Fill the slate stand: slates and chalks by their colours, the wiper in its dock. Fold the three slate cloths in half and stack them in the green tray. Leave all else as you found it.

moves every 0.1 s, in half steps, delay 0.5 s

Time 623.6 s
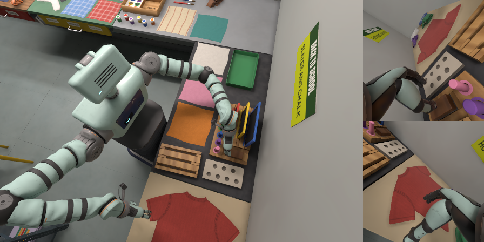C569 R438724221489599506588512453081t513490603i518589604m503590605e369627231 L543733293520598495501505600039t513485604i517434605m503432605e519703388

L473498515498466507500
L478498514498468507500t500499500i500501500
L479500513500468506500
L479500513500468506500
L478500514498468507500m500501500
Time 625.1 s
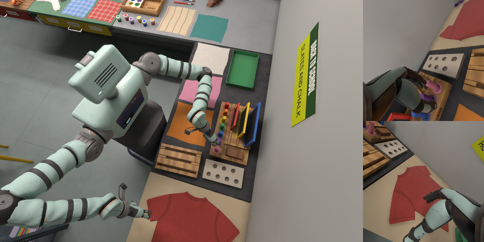C569 R438724221489599506588512453081t513490603i518589604m503590605e369627231 L522734304503600500419502558041t513488604i517434605m503434605e517707389

hold
hold
R497492503 L498492501
R497478503e493488498 L497478503e498476501
R498460504499500498500e487480490 L498460504e495452504
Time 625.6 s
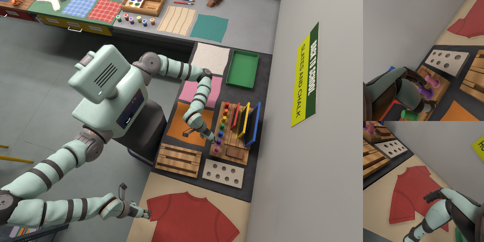C569 R438724221489599506588512453081t513490603i518589604m503590605e369627231 L520734305501600500412501548040t513487604i517434605m503434605e517707387

R497448503e485470492 L498448504e494440505
R495444504e489464499 L497444503e494440502
R497450503e490470495 L498450501e494448502
R500458500e488480486 L501460502e491454502
R501462502e487482485 L500464500e490458503
R500464503e487486482 L498464501e490458503
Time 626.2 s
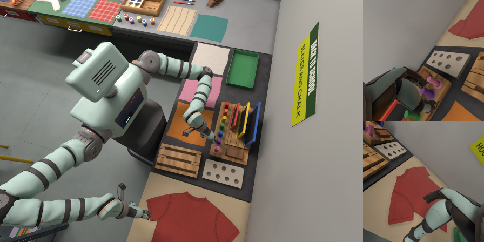C569 R438718221490599505588511453081t513490603i518589604m503590605e366622231 L520728305501600500412501548040t513487604i517434605m503434605e516698388

R498474501500500500500e485500476 L498476504e488466505
Re490508482 L500490503e493484504
hold
R500498503500500500500
hold
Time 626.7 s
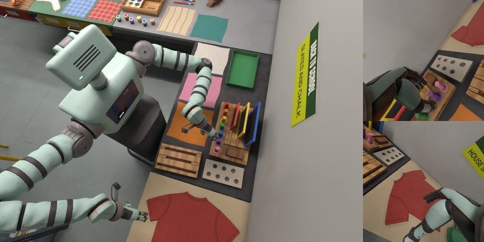C569 R438706221490599505588512453081t513490603i518589604m503590605e363614229 L520716305501600500412501548040t513487604i517434605m503434605e514684388

hold
B500501502
B497510512
B492524529
L502496514498500501500 B488536545
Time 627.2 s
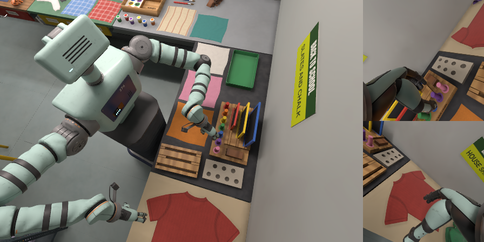C569 R438705221489599506588512453081t513490603i518589604m503590605e362615227 L520715305501600500412500548040t513487604i517434605m503434605e513682389

B486543553
B486543552
B488535543
R494502487 B493522527
hold
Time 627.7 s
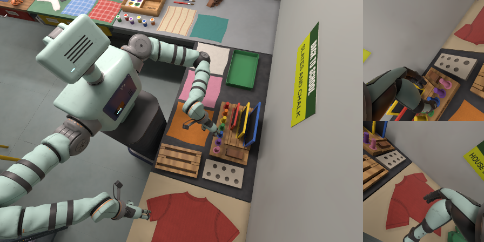C569 R446705228489599506590512459081t513490603i518589604m503590605e373615234 L523715317501600501409500542040t513487604i517434605m503434605e511682409

hold
hold
hold
hold
hold
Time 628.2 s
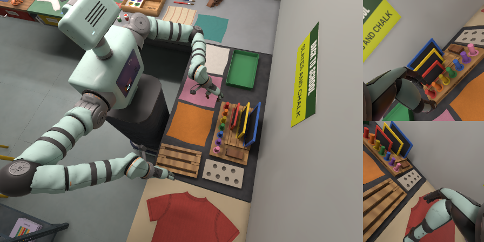C569 R466703260488599502595512473081t513490603i518589604m503590605e390615246 L528714359500600499404500528040t513487604i517434605m503434605e504682436

hold
hold
hold
hold
hold
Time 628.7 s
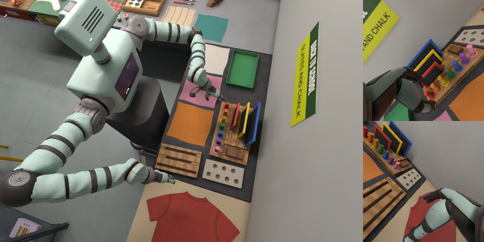C569 R466704256489599503595512472081t513490603i518589604m503590605e390615246 L528715355500600500404500528040t513487604i517434605m503434605e504682437

R497500503500502500500
R493508495500506500500e490526485
R491520487503512500500e482546473
R490534482506516500500e483566467
R490548485506520500500e482588463
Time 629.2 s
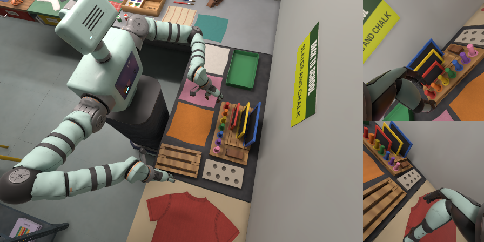C569 R466705256489599504595512473081t513490603i518589604m503590605e390615246 L528714355500600501404500528040t513487604i517434605m503434605e504682436

R496564498505520503500e489610459
R506574516507518505500e506624464
R515584537507514505500e521638472
R526586562504510505500e538646483
R536582585501504504500e562646499
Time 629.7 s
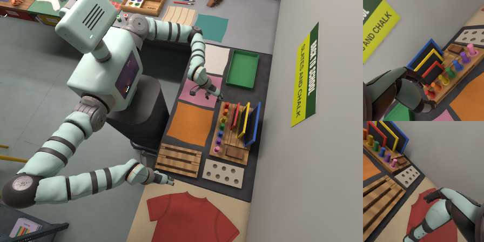C569 R464711253489599508592513463081t513490603i518589604m503590605e386629239 L528714355500600500404500528040t513487604i517434605m503434605e504682436

R547570605498498501500e582638517
R553554621496492498500e595624532
R555536632492488494500e604606545
R552520635489484491500e603588557
R545504627488484486500e597568562
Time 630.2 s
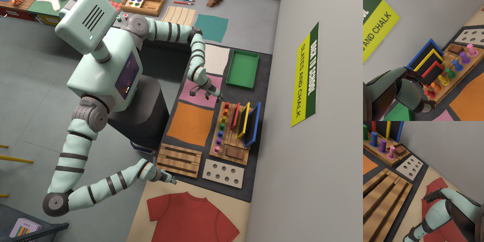C569 R469734262486598516585520452081t513490603i518589604m503590605e394667233 L528714355500600500404500528040t513487604i517434605m503434605e504682436

R536492616490484485500e586550561
R528486597493484485500e569534554
R518484574494488487500e552520542
R510488549495492491500e536512530
R502492524498496494500e517506514
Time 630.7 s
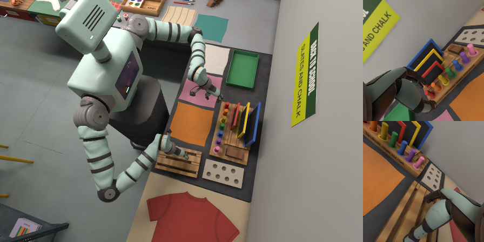C569 R484746296489599508591514460081t513490603i518589604m503590605e422694246 L528714355500600500404500528040t513487604i517434605m503434605e504682436

hold
hold
hold
hold
R498498501
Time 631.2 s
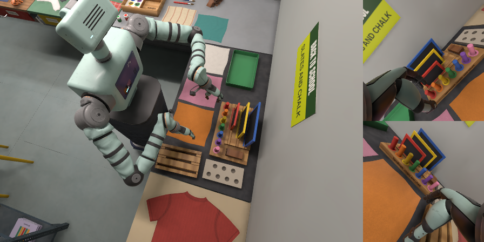C569 R490744317499600500595500470081t513490603i518589604m503590605e435700257 L528714356500600500404500528040t513487604i517434605m503434605e504682436

hold
R498500501t500505501i500497501m500498500 L494504502
R498504501t500501501i500499501 L487512503
R498510501t500506501i500495501m500496500 L480524507
R497512500i500497500m500498500 L474534509m500499500
R497516500t500503501i500498500m500499500 L466544513
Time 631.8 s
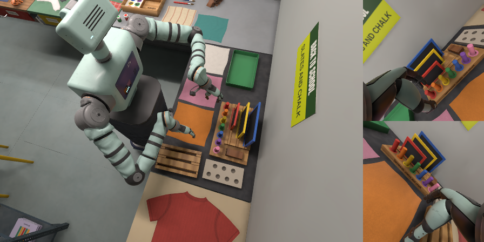C569 R490744317500600500595500470081t513490603i518589604m503590605e435700257 L528714356500600500404500528040t513487604i517434605m503434605e504682436

R498518501t500513503i500495501m500496501 L459552514500502500500
R498518501t500501500i500502499m500495500 L456558514
R498520501t500501499i500501498 L455560515
R497520500i500499498m500496499 L455560515
R497518500t500501499i500496498m500495500 L455562515500502500500
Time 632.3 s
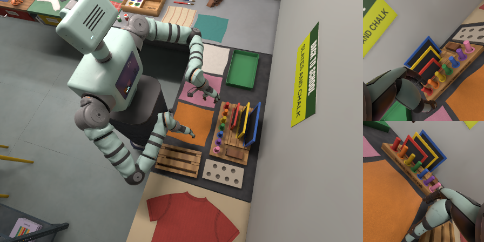C569 R490747317500600500595500470077t513495604i518582606m503586605e434701257 L524721357500600500404500528041t513487604i517434605m503434605e501688439

R498518501t500503499i500499499m500495500 L458562515
R498518501t500506500i500497500m500495500 L462560514t500501500i500499500e476524512
R500518500i500495500m500495500 L474554509
R499520498t500505500i500495500m500495500 L484548506
R497518500t500505500i500496500m500495500 L491544502
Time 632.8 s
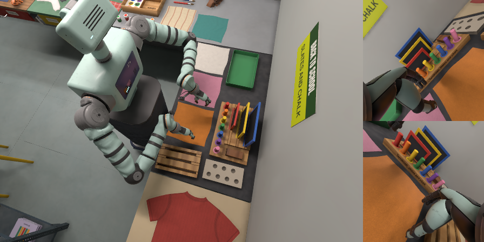C569 R490753317500600500595500470068t513499605i517577606m504581605e432703258 L512739361500600500404500529041t513487604i517434605m503433605e493698443

R498514501i500495500m500495500e504498502 L496538501
R498510501t500504500m500495500 L498528501
R498506501t500504500m500496500 L498518501
Rt500509500i500495500 L497508500
Rt500501500i500499500
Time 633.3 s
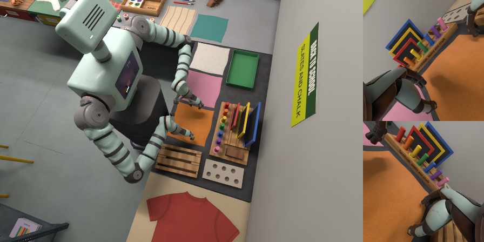C569 R490759317500600500595500470054t513506605i517572605m504573605e432705259 L505755363500600500405500530042t513488604i517433605m503433605e488704445

Rt500505500i500496500m500497500 L498498501
Rt500498500i500502500m500499500
Rm500501500
Rm500501500
R497496500
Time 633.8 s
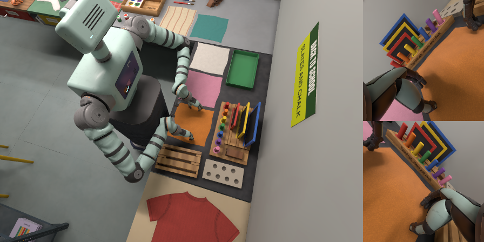C569 R490761317500600500595500470041t513513605i517565605m504567605e432705259 L504761363500600500405500530042t513488604i517433605m503433605e486706445

R496494501
hold
R498498501
hold
hold
R498500501 L499500498
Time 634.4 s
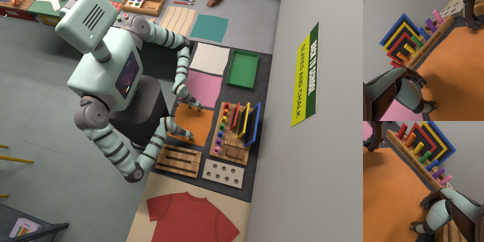C569 R490761317500600500595500470042t513512605i517567605m504567605e432705259 L505761364500600500405500530042t513488604i517433605m503433605e486706445

R498504501 L499504498
R497504500 L498506501
R497504500 L498506501498502501500
R498506501 L498506501
R498506501 L498506501500500500500
R500504500 L497506500
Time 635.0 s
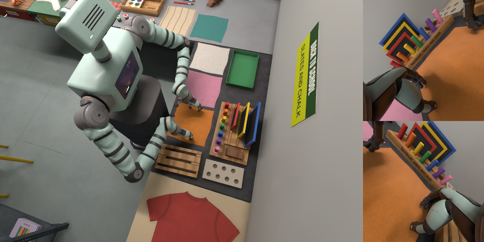C569 R490762317500600500595500470042t513512605i517567605m504567605e432705259 L505762363500600500405500530042t513488604i517433605m503433605e486706444

R500504500 L497504500
hold
hold
R497500500 L498502501
Rt500502500i500498500m500498500 Lt500498500i500502500m500502500
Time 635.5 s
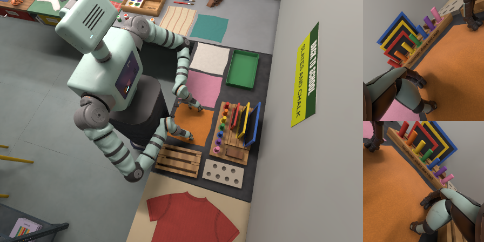C569 R490764317500600500595500470042t513512605i517567605m504567605e432706260 L505764363500600500405500531042t513488604i517433605m503433605e486706444

R498500501t500507499i500495499 Lt500492499i500505500
Rt501514498i500491499m500495499 Lt501483498i500510499m500505500
Rt501519496i500488498m500493499 Lt502476495i500515498m500508499
Rt501519496i500489498m500491499 L496504501t502479495i500516497m500509499
Rt500510498i500493499 Lt501489497i500510498m500509499
Rt499487503i500508502m500500501 L494502502t498517504i500491502m500501501
hold
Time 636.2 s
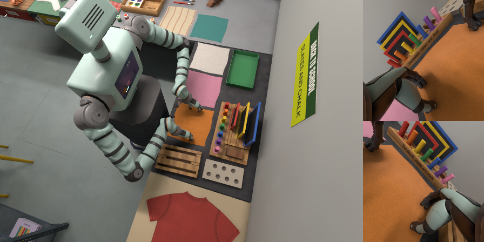C569 R490764317500600500595500470035t513517604i517563605m504566605e432706260 L505764363500600500405500531035t513482604i517435605m503434605e486706445

Rm500503501
Rt500493501 Li500494501m501501501
Rt500495500i501504500 Lt500507500i500495500
R500498500t500495500i501504500m500502501 L500498500500500500500t500507500
Ri501504500 Li500496500m500502501
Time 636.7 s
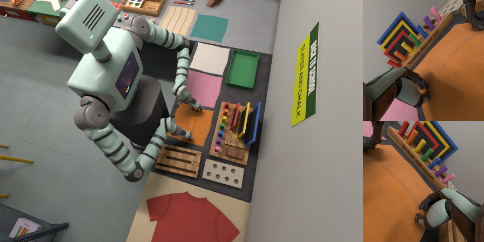C569 R490765317500600500595500470025t513523604i517558605m504561605e431706260 L505764363501600500405501531024t513476604i517442605m503436605e486706444

Ri500503500 Lt500502500i500499500
Rt500499500i500501500 Lt500499500i500501500
Rt500501500i500499500 Lt500498500
Ri500498500
R500500500499500498500i500499500m499504500 Lt500500501m501500500
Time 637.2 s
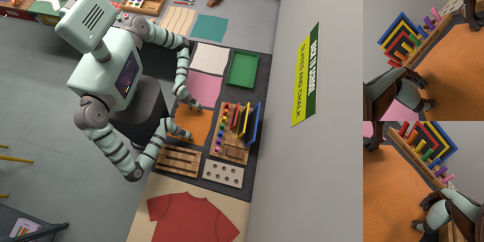C569 R490764317500600500595500470036t513515604i518564605m504562605e431706260 L505764363501600500405501531037t513486604i517436605m504437605e486706444

R498502501499500496500 L497504500499500498500t500501500
R498504501498500494500 L497506500
R497504500m500502500 Lm500499500
Rt501502500i500499500m501499500 Lt500499500i500501500m500503500
Rt501504500i500495500m501495500 Lt500496500i500505500m500505500
L498504501
Ri500495500m500495500 Li500505500m500501500
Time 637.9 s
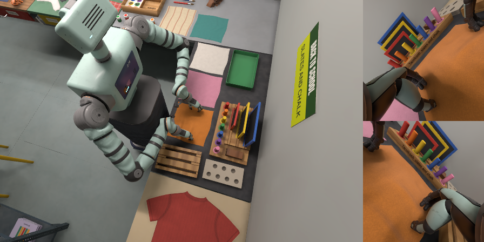C569 R490764317502600499595498470037t512515604i518564605m503565605e431706260 L505764363502600499405502531035t513485604i517436605m504437606e485707445

Rt501504500i500495500m500495500 Lt500495500i500505500
Ri500495500m500495500 Li500505500
Rt501500500i500495500m500495500 Lt500495500i500505500m500501500
Ri500495500m500495500 Lt500495500i500505500
Ri500495500m500495500 Lt500494500i500505500m500501500
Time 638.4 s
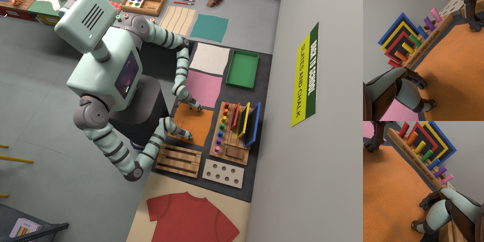C569 R490764318503600499595497470033t512516604i518559605m504562605e431707260 L505764363502600499405502531033t513484604i517441605m503437606e485707445

Ri500495500m500495500 Lt500499500i500505500
Ri500495500m500495500 Li500505500
Ri500495500m500494500 Li500505500
Ri500494500m500494500 Li500506500
Ri500494499m500499499 Li500507500
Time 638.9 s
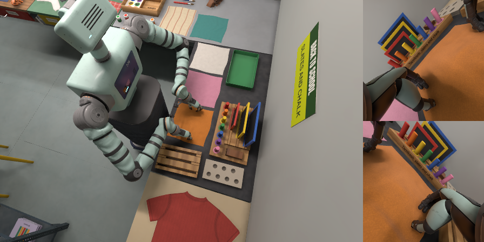C569 R490764317503600499595497470026t512515604i518552605m504555605e431707260 L504764363501600499405502531029t512483605i517448605m503436606e485707445

Ri500494499 Lt500495500m500501500
Ri500495499 Lt501484497i499510496m500505499
Lt502474493i499515493m500509498
Rt500506500i499499500m500498500 Lt503469490i499514492m501512497
Rt501516498i498493497m500494499 Lt503473490i499509494m500509497
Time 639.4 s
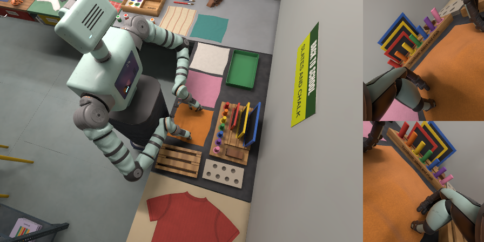C569 R490764317503600498595496470022t512514604i518545606m504550606e431707260 L505764363501600499405502531027t512484605i517453606m503437605e485707445

Rt502526493i498487493m500491496 Li499509494m500507498
Rt503530491i498485492m500491496
Rt503524491i499489493m500492497 Lt505482493i498512494m500503500
Lm500503500
Rt504520492i498488492m500496499 Lt506488495i498510494
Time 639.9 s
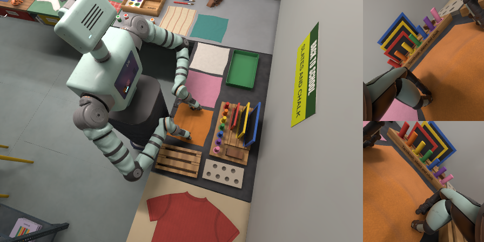C569 R489764318503600499595497470016t512516604i518539605m504550605e431707260 L504765363501600499405501531003t511472603i516467602m504446603e485707445

Rt502495503i501506503m500505504 Lt506487495m500504500
Ri501504502m500501504
Rm500500503 Lt506487494i498510494
Rm500497501 Lt506487494m500504499
R498498501t502511498i499495498m500498499 L498498501
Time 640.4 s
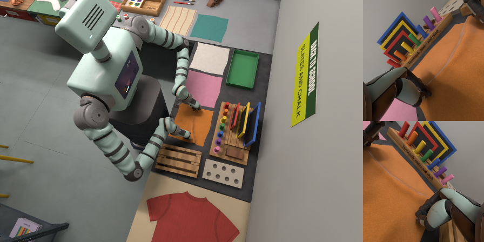C569 R490765317503600499595497470000t511530602i517534602m503538601e431707260 L505765363501600499405502531000t509461599i517468602m503452602e485707445

Rt503521493i498489495m501496497
Rt504528488i497485491m501493495
Ri497484491m501493496
hold
hold
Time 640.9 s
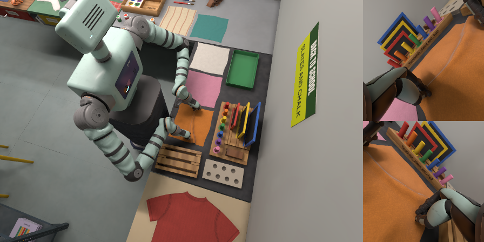C569 R490764317503600498595496470000t511529604i518538604m503539605e431707260 L505765363502600499405502531000t509459600i517468602m503453603e485707445

Rt505521490m502492496
hold
hold
Rt505521489
Rm502492495
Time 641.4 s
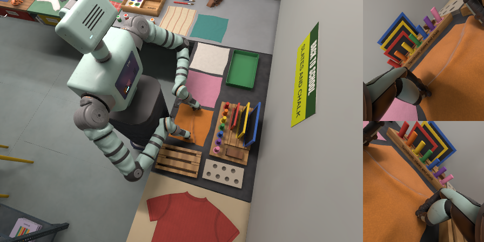C569 R490765317503600498595497470000t510537602i518536603m502538604e431707260 L505765363501600499405502531000t509459600i517468601m503453603e485707445

hold
hold
Rt505521489m501491495
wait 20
L498498501
R498496501t504518491i498489494m501493496 L498496501t505490496i499507496m501503499
R498494501t503509497i499497498m500499498 L498494501t504499501i500497501m501501501
R498494501501500502500t502494501i500510502m500510501 L498494501t503511504i501484504m500496502
R498494501t502497502i500508502m501506501 L498492501t503511504i501485504m500498501
R499492498501500502500t503491502i501511501m500508500 L498492501501500502500t504515504i501482503m500493501
R499492498t502495502i500505501m501503500 L497494500t504510503i501489502m500499500
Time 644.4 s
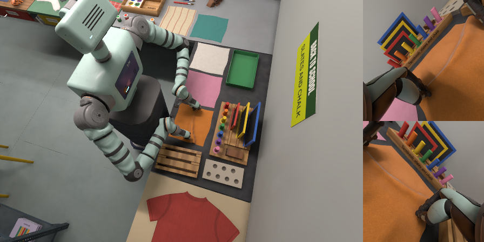C569 R490764317503600498595497470000t511538603i518536603m504538605e431707260 L505765363501600499405502531000t510459600i517468601m503453603e485707445

R498492501500500503500t501492500i500508500m500508500 L497494500t502509501i500489500m500494500
R498492501t500498500i500502500m500502500 L498492501t500503500i500494500m500499500
R498492501501500502500t500494500i500506500m500506500 L500492500t500507500i500491500m500494500
R500492500t500498500i500502500m500501500 L500492500t500502500i500498500m500498500
R500492500t500493500i500507500m500507500 L498492501501498502500t500507500i500494500m500493500
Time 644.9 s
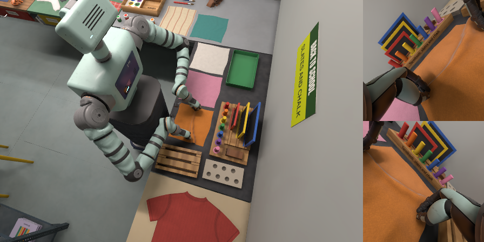C569 R490763317502600500595498470002t512532604i518546605m503547605e431706260 L505763364501600500405501531007t512470604i518452605m504448605e485706445

R500490500t500499500i500501500m500501500 L498492501t500503500i500499500m500498500
R501490502t500494500i500506500m500506500 L499490498t500508500i500493500m500493500
R501490502t500498500i500501500m500501500 L500490500t500502500i500498500m500498500
R500492500t500493500i500507500m500507500 L498490501t500507500i500493500m500493500
R502492499t500499500i500501500m500501500 L498490501t500502500i500498500m500498500
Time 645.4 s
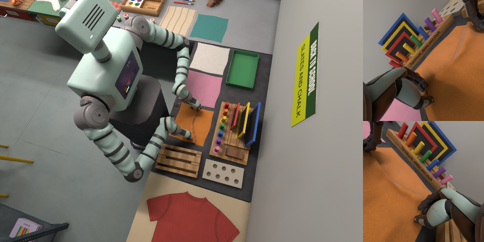C569 R490762317500600500595500470015t512526605i518553605m503553605e431706260 L505762364501600500405500530021t513477604i518443605m503444605e486706445

R502490499t500494500i500506500m500506500 L500490500t500507500i500493500m500493500
R500490500t500499500i500501500m500501500 L500490500t500502500i500499500m500498500
R500492500t500493500i500506500m500506500 L500490500t500507500i500494500m500493500
R500492500t501499500i500501500m500501500 L499490498t500502500i500499500m500499500
R500490500t501494500i500506500m500506500 L497490500t500507500i500493500m500494500
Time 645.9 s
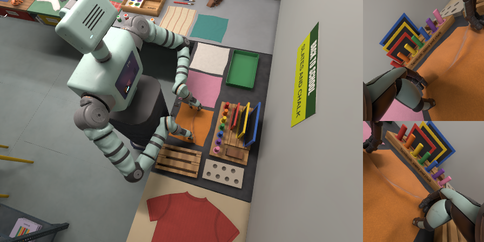C569 R491760317500600500595500470027t512520605i518559605m503559605e432705259 L505760364500600500405500530036t512485604i518436605m503436605e486706445

R500490500t500499500i500501500m500501500 L498490501t500502500i500498500m500499500
R500490500t500493500i500506500m500506500 L500492500t500507500i500493500m500493500
R502490499t500498500i500501500m500501500 L500492500t500502500i500498500m500498500
R502492499t500493500i500506500m500506500 L500490500t500507500i500493500m500493500
R500492500t500490500i500510500m500510500 L500490500t500508500i500493500m500493500
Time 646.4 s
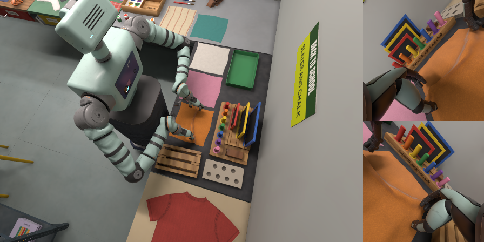C569 R491758317500600500595500470037t512515605i518564606m503564605e432704259 L505758363500600500405500530047t512490604i518431605m503430605e486705445

Rt500487500i500513500m500513500 Lm500493500
hold
hold
hold
hold
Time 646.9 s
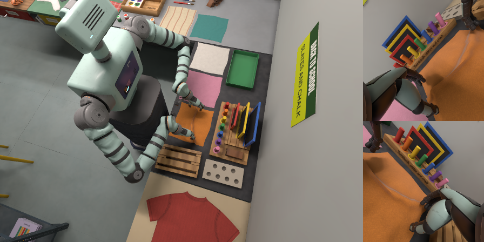C569 R492756317500600500595500470049t513509605i518570606m503570606e433704259 L506756363500600500405500530061t512497605i518423605m503424605e487705445

hold
hold
L499498498
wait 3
R498506501t500501500 L498506501t501498500i500502500m500501500
R498514501t500507501i499496501m501498500 L500514500499502498500t501493501i499505501m500503500
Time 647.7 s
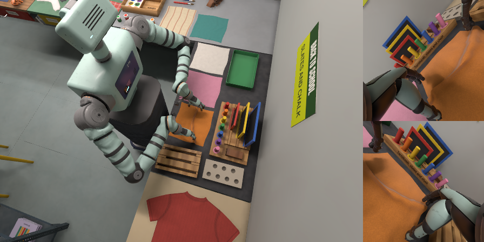C569 R492756317500600500595500470072t513497605i518581606m503581606e433704259 L506756363500600500405500530072t512503605i518419605m503418605e487705445

R500518500t500501500i499500500m501500500e504500502 L502518499t500498500i500502500m500501500e503498497
R500520500t500508501i500495501m500497500 L503520500t500491501i500506501m500504500
R497520500t500498499i500501499m500498500 L503520500t500501500i500499500m500501500
R498516501t500501500i501500500m500499500 L502516499t500496500i500502500m500502500
R498512501t500511500i500494500m500495500 L500512500t500504499i500497499m500499500
R497508500t500499500i500501500m500499500 L497508500
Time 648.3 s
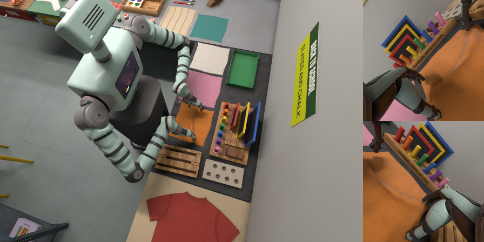C569 R492759317500600500595500470068t513500605i518580606m503581605e433704259 L506759363500600500405500531067t513500605i518422606m503420605e487705445

R497508500t500508500i500495500m500497500 L498506501
R497506500t500493499i500503499m500502500 L498506501
R497506500t500493499m500503500 L498506501
Rt500492499m500503500
Rt500491499 Lm500500501
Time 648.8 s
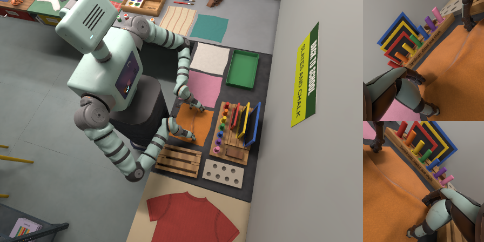C569 R492764317500600500595500470058t513506605i518576606m504577606e432706260 L507764363500600500405500531063t513498605i518423606m503421605e486706444

Rt500490499m500504500
Rt501491499i500499500m500503500 Lt500499500i500501500m500501500
R498504501 L498506501500500503500t500494501i500504501m500502501
Rt500499499i500497500m500500501 L498504501501498504500t500488501i500508501m500504501
Rt500505500i500496500m500498500 Lt501479499i499513500m500507500
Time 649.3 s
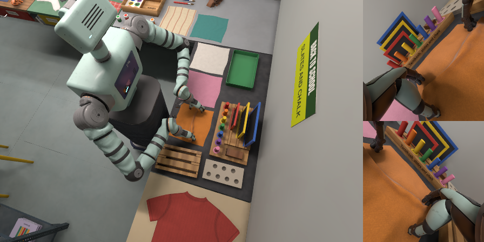C569 R492764317500600500595500470060t512505605i518578605m504576605e432706260 L507764363501600500405501531066t513500604i518421605m503421605e486706444

Rt501517500i500489500m500494500 L497506503500500503500t502472497i499518499m500510500
Rt501527499i500483500m500490500 L497506503m500511500
Lt501483497m500510499
Rt501520498i500489499m500492499 Lt500499500i500505500m500505500
R497504500t501512498i500492499m500493500 Lt499515502i500497500m500500501
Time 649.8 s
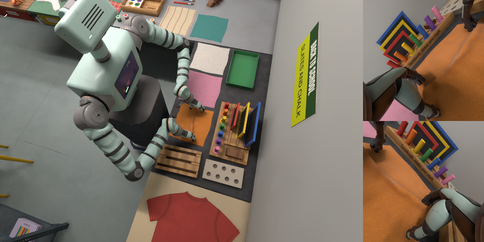C569 R492765317501600500595499470065t512499604i518577605m504576605e432706261 L507764363500600500405500530060t512496605i518424606m503422605e486706443

Rt501506499i500492499m500493500 Lt499522502i501493500m500494501
Rt500499500i500494499 Lt499519501i501492500
Lt499515500i501492500m500494501
Rt500497501i500494500 Lt499512500i501492500m500494501
Rt500497501i500496500 Lt500509500i501492500m500494501
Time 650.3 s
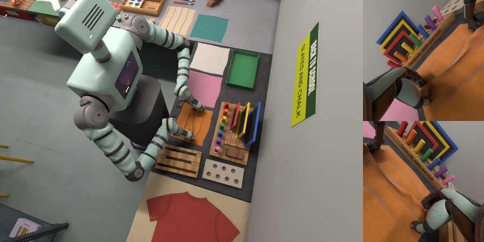C569 R493764317500600500595500470034t513519604i518565605m504566604e432706260 L507764362500600499405500530028t514474603i517434606m503432605e486706444

Rt500496501 L500506500t500503500i501491499m500494501
Rm500499501 Lt500498500m500493501
Li501496500m500497501
Rt500494501i500499500m500502501 Lt500495501i500505501m500500501
Rt499489501i500505500m500508500 Lt501486500i499514500m500504500
